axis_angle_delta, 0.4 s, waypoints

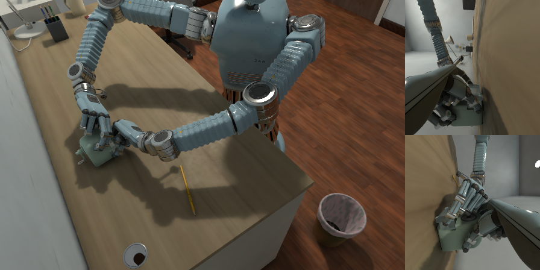R 556 -430 829, 72 -20 -66, 46 85 25, 64, tips 16 44 128, 25 124 128, 6 124 128, -10 64 57, -22 62 51. L 520 -395 778, 42 -64 -64, 74 65 -16, 31, tips 15 -52 129, 15 -130 128, 7 -70 67, -9 -64 58, -22 -63 51. Camera 1003 55 1487, -62 -18 -77, -21 98 -6

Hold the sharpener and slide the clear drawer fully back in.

right position: -0.3 0.4 -0.1; rotation: -0.62 -0.49 0.62 1.4; gripper: 4.9; thumb: 0.1 1.7 0.0; index: 0.0 -1.5 -0.3; middle: 0.1 -1.5 -0.3; ring: 0.0 0.0 0.0; little: 0.1 0.0 0.0
left position: -0.2 0.3 -0.1; rotation: 0.66 0.74 0.12 2.3; gripper: 3.5; thumb: 0.0 0.3 0.0; index: 0.0 -0.4 0.0; middle: 0.1 0.0 0.0; ring: 0.0 0.0 0.0; little: 0.0 0.0 0.0
